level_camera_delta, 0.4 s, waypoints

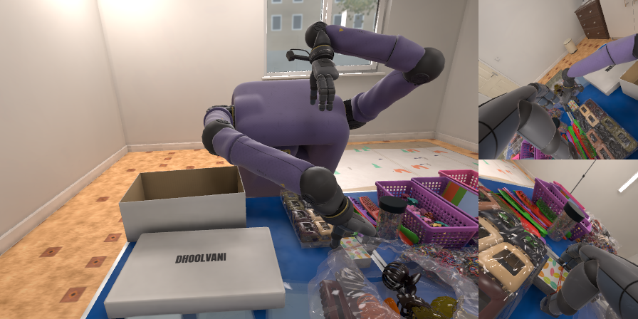R 237 388 450, 0 100 1, 100 0 9, 51, tips 17 8 106, 26 74 107, 7 74 107. L 213 92 679, 0 100 0, -4 0 100, 83, tips 17 11 104, 26 -92 107, 7 -92 107. Camera 409, -1 34 94, 100 4 0

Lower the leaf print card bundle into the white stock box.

R500500500500500500474t501517498i500486498m500491499 L500500500
